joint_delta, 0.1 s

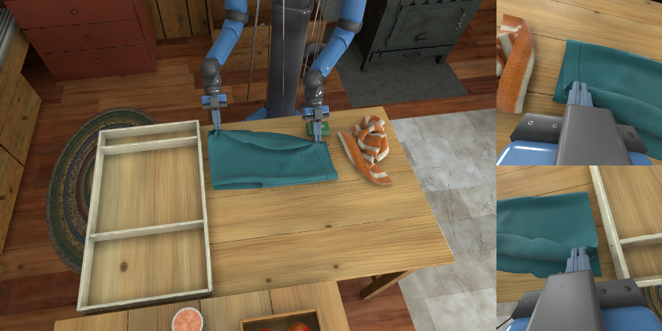R joints 1 -18 112 23 -53 -34, 467 -154 80, 65 30 -70, 42 -91 0, 3. L joints -16 -28 115 -38 -53 55, 403 236 67, 67 31 -67, 42 -91 0, 3. Torso joints 745. Base. Camera 1223 201 1107, -51 -15 -85, -28 96 0

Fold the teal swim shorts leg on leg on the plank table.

R515486472525533461498 L490497477482514531502 B500500500
